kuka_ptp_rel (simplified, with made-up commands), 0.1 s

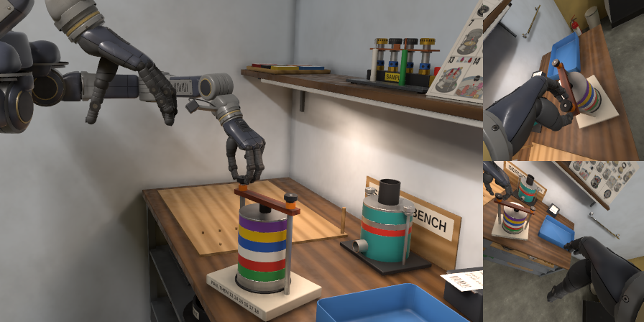R joints 103 97 -45 101 105 -95 7, 339 -431 474, 0 0 -100, 100 0 0, 96, tips 15 -12 123, 21 106 124, 4 106 125, -13 107 122, -28 104 102. L joints 9 89 -85 65 85 -58 1, 581 -81 272, 0 1 -100, -58 81 1, 31, tips 16 -23 124, 24 -69 125, 7 -70 125, -10 -42 57, -22 -41 52. Torso joints 664. Base. Camera 379 -1206 589, 17 96 -24, 99 -17 2

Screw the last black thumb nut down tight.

R: PTP_REL {A1 -0.03, A2 0.09, A3 0.04, A4 -0.10, A5 0.05, A6 -0.04, A7 0.00}
L: PTP_REL {A1 -1.10, A2 1.31, A3 -1.86, A4 1.98, A5 -6.03, A6 -2.08, A7 14.23}
L: GRIP(32.0)
L: SET_index({index_x 0.0, index_y -1.1, index_z 0.0})
L: SET_ring({ring_x 0.1, ring_y 0.7, ring_z 1.3})
